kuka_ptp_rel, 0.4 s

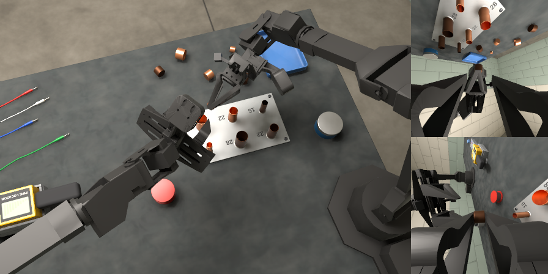R joints 18 23 98 66 93 139, 364 -177 163, -51 79 -34, 30 -20 -93, 13. L joints 71 31 69 -38 28 36, 337 -135 194, 54 -66 -53, 82 56 14, 36. Camera 51 -53 859, 34 -11 -93, -32 -95 0

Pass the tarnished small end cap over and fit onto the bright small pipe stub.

R: PTP_REL {A1 -0.07, A2 -0.32, A3 0.56, A4 0.40, A5 -0.08, A6 0.21}
R: GRIP(9.8)
L: PTP_REL {A1 -0.13, A2 0.45, A3 -0.54, A4 0.18, A5 -0.08, A6 -0.28}
L: GRIP(35.2)
